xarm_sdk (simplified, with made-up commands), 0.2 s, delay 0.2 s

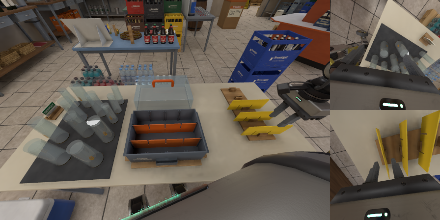R 200 -501 123, 0 0 -100, 96 -28 0, 34. L 355 378 257, 0 0 -100, 100 0 0, 110. Base. Head -19 50. Camera 112 -25 461, 60 -20 -77, -32 -95 0
right.set_servo_cartesian([199.7, -501.5, 122.7, 180.0, -0.3, 73.5])
right.set_gripper_position(265)
left.set_servo_cartesian([354.8, 378.0, 256.7, 180.0, 0.0, 89.8])
left.set_gripper_position(850)
base.move(0.0, 0.0, 0.0)
head.move(-18.7, 50.3)

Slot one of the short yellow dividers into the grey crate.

right.set_servo_cartesian([194.3, -507.8, 105.6, 180.0, 0.0, 73.5])
left.set_servo_cartesian([355.1, 377.9, 256.7, 180.0, -0.1, 89.8])
